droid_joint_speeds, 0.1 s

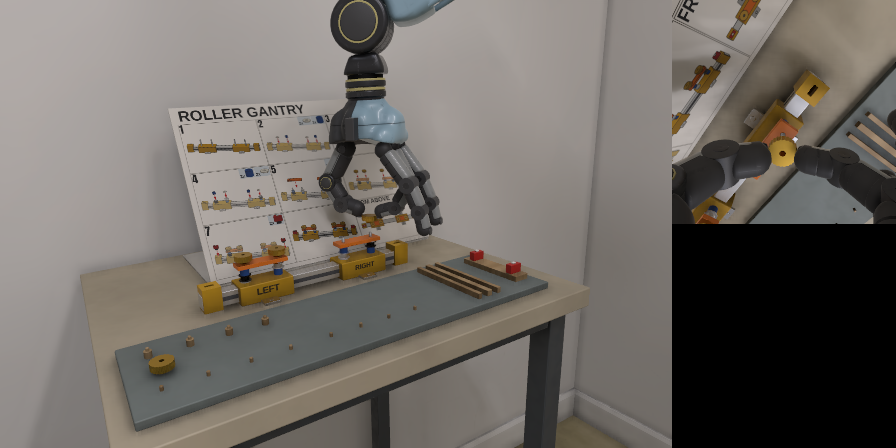R joints 66 68 53 78 -57 63 -167, 701 -475 90, -1 1 -100, -96 28 1, 17, tips 0 -22 158, 30 95 176, 0 18 160, -30 95 176. Torso joints 620. Camera 618 261 272, 18 -95 -26, -98 -17 -5

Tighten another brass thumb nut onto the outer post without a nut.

[-0.01, 0.03, -0.03, 0.00, -0.02, -0.04, 0.01, 0.99, 0.000, 0.000, 0.000, 0.000, 0.000, 0.000, 0.000, 0.000, 0.000, 0.000, 0.000, 0.000, 0.000]
